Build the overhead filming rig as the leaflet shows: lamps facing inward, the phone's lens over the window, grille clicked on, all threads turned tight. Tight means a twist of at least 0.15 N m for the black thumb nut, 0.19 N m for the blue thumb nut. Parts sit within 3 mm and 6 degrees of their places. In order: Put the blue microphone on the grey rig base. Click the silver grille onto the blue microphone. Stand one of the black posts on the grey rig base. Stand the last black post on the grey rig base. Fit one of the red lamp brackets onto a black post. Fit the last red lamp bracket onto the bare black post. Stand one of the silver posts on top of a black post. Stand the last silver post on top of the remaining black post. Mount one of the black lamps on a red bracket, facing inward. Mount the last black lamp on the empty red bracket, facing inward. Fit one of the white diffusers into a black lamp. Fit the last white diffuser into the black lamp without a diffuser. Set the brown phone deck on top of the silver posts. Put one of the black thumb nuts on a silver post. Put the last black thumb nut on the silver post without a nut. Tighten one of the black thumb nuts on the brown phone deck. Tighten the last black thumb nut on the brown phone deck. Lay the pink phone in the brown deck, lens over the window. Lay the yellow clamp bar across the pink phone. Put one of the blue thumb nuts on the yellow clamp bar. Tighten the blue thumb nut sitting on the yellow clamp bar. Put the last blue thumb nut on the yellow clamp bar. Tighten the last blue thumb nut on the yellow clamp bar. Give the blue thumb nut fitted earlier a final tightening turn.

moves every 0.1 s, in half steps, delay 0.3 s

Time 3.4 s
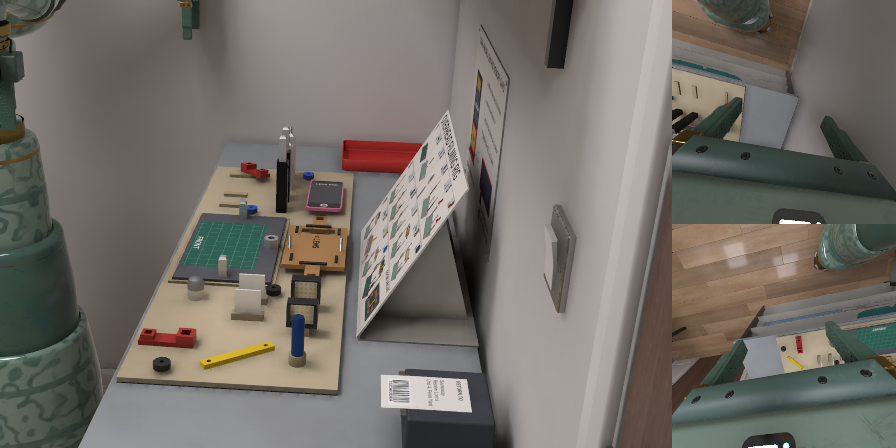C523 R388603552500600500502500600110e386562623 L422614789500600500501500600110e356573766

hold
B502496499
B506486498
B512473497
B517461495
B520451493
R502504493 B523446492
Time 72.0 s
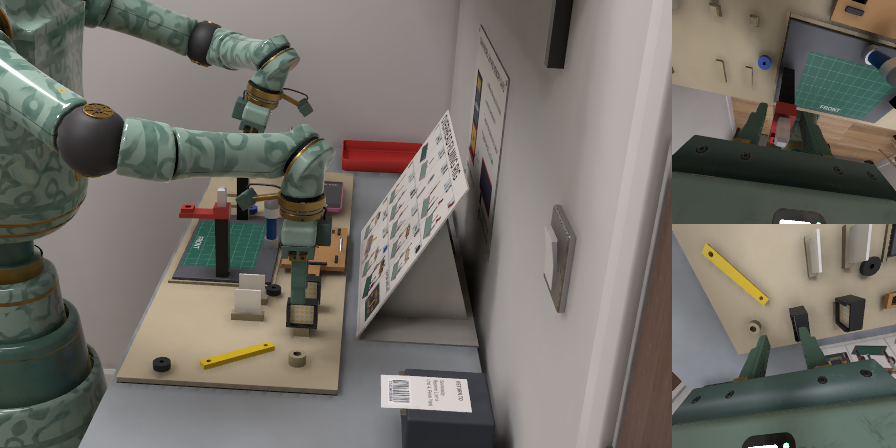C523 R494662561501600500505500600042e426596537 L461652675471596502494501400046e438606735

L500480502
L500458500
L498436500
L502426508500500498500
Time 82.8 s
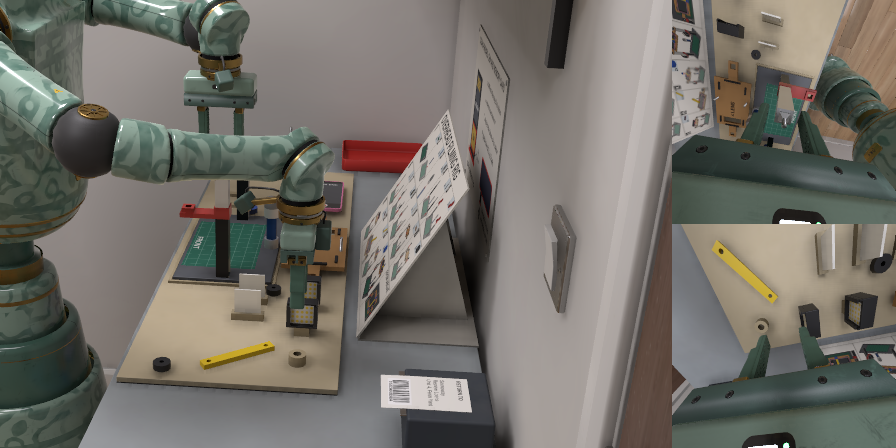C523 R493662557501600500505500600042e425596536 L459623611501600501400501505042e446588680

R500504548 L509476566500478500500
R500510546 L514498587500470500500
R502512534 L517510597500466500500
R501510520 L517512597500466502500
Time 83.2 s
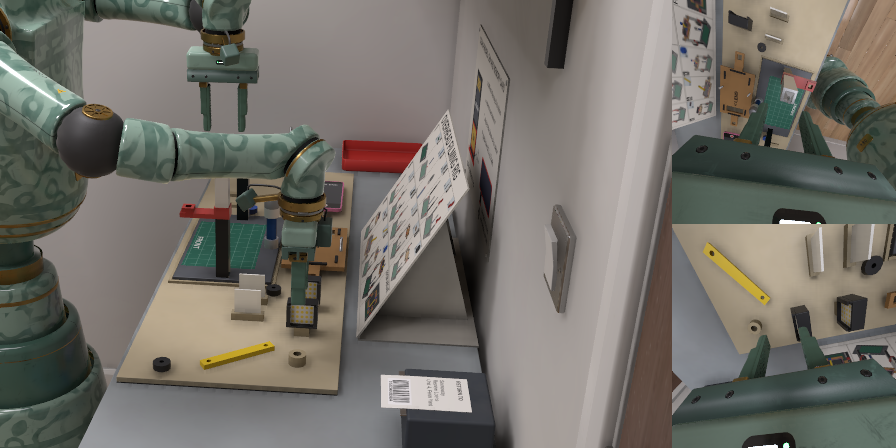C523 R494662562501600500505500600042e426596537 L460615617501600501400501498045e448580684

R498504508 L517514597500466502500e499512594
L517518597500466502500
L517520597500466500500
L517520597502466500500
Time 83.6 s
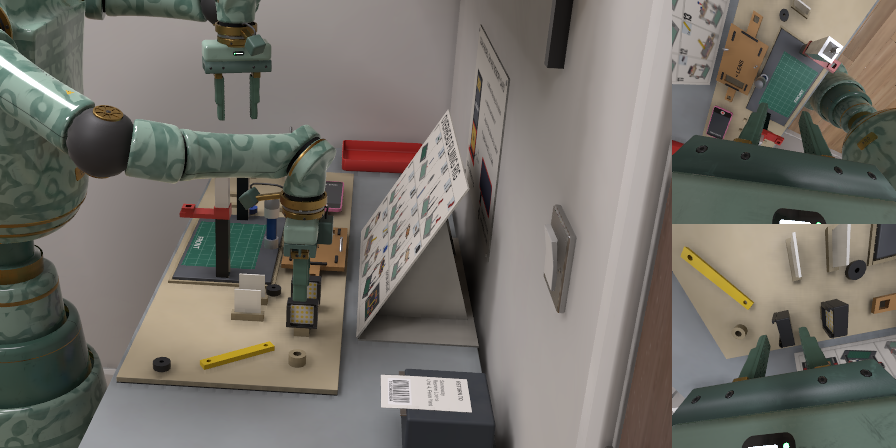C523 R494664568501600500505500600042e428597540 L464617637501600500403501474045e451579704

L517520597502466502500
L515522595500466502500
L515522595500466500500
L517522595500466500500
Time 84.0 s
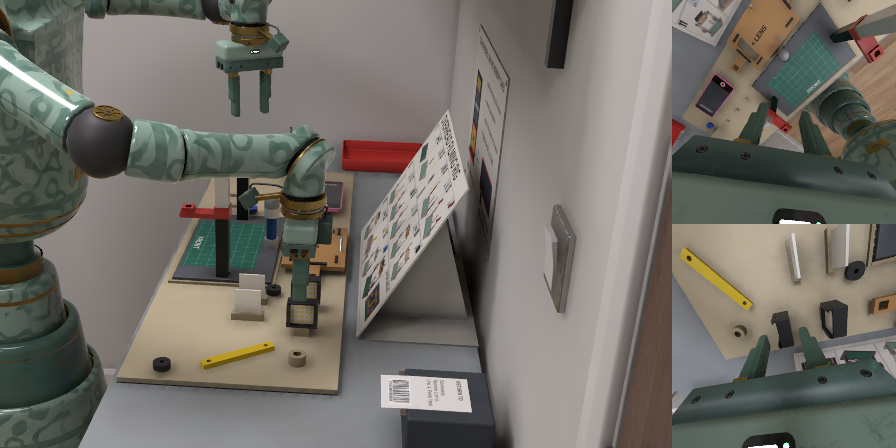C523 R494664568501600500505500600042e428597540 L467621658501600500413501451045e448582723

L517524593500468500500
R500500500 L517526593502468500500
L517526593502468500500
L517528593500466500500e457520554
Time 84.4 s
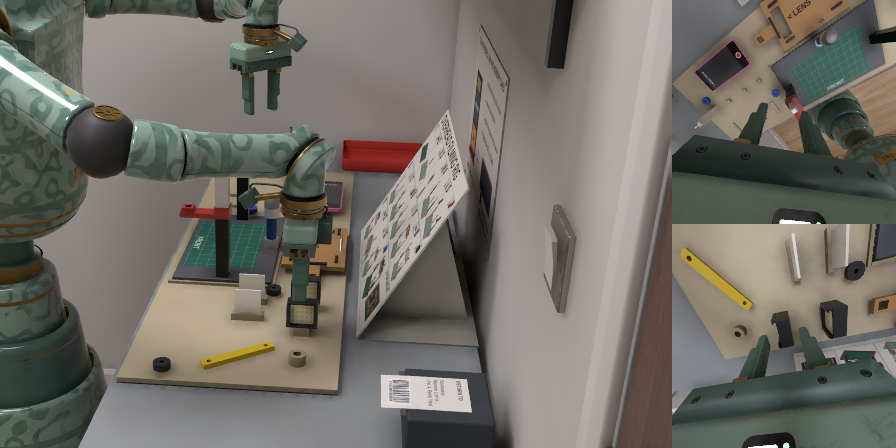C523 R494664568501600500505500600042e428597540 L471626678500600500428500431045e441585740

L517530593500466500500
L517530593500468500500
L517530591500468500500
L515532591500468500500
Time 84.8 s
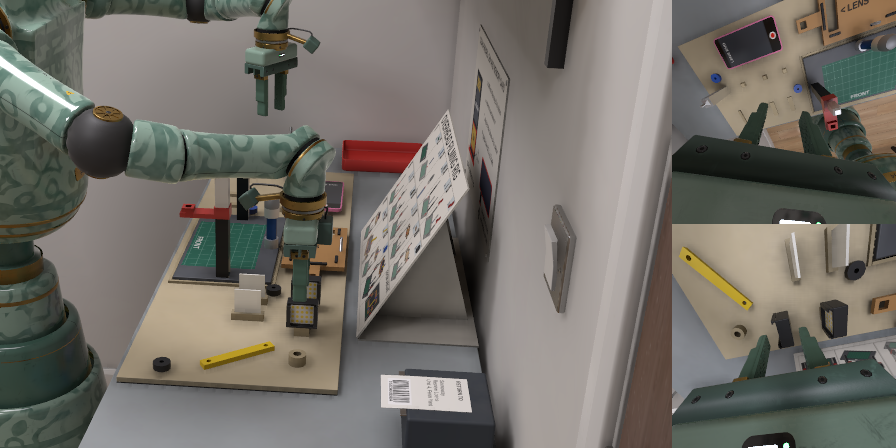C523 R494665568501600500505500600042e428598541 L475632698500600500447500415045e432588753

L515534591502468500500
L517534591502468500500
L517534589500468500500
L514534585500470498500
